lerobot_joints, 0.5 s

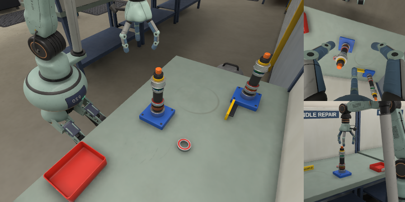R joints -10 3 86 -1 80 -60, 433 71 304, 0 1 -100, 35 94 1, 97, tips 0 -61 147, 47 27 147, -47 27 147. Torso joints 162. Base. Camera 773 -459 597, -35 64 -68, 88 48 0
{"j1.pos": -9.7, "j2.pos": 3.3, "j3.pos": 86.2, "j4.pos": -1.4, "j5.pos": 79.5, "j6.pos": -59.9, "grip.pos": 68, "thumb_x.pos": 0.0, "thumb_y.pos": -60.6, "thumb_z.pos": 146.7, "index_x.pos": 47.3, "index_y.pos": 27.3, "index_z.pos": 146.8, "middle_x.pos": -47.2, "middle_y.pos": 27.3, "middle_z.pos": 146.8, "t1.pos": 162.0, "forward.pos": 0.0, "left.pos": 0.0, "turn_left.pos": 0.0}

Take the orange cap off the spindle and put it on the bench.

{"j1.pos": -4.8, "j2.pos": 3.4, "j3.pos": 83.8, "j4.pos": -0.7, "j5.pos": 82.1, "j6.pos": -59.2, "grip.pos": 43, "thumb_x.pos": 0.0, "thumb_y.pos": -45.4, "thumb_z.pos": 146.8, "index_x.pos": 28.9, "index_y.pos": 16.3, "index_z.pos": 146.9, "middle_x.pos": -28.9, "middle_y.pos": 16.3, "middle_z.pos": 146.9, "t1.pos": 162.0, "forward.pos": 0.0, "left.pos": 0.0, "turn_left.pos": 0.0}
